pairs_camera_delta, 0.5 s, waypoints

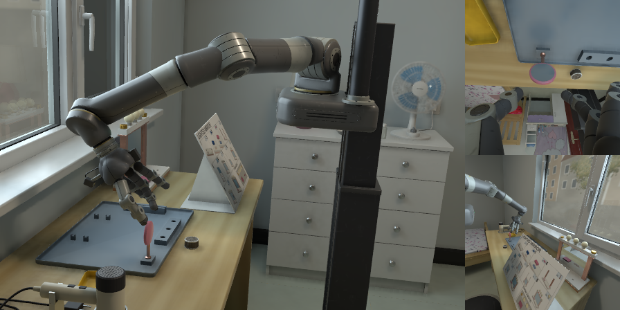R -222 141 1431, 52 84 16, 13 -26 96, 74, tips 0 -50 176, 30 123 159, 0 47 178, -30 125 157. Base. Camera 653, 5 -97 -25

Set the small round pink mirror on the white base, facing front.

position x=-3 y=+51 z=+15 rotation rx=+0.1 ry=-0.4 rz=-0.6 grip=+1 thumb thumb_x=+0 thumb_y=+0 thumb_z=+0 index index_x=+0 index_y=+3 index_z=-2 middle middle_x=+0 middle_y=+0 middle_z=+0 ring ring_x=+0 ring_y=+0 ring_z=-1 | base forward=+0 left=+0 turn_left=+0.0
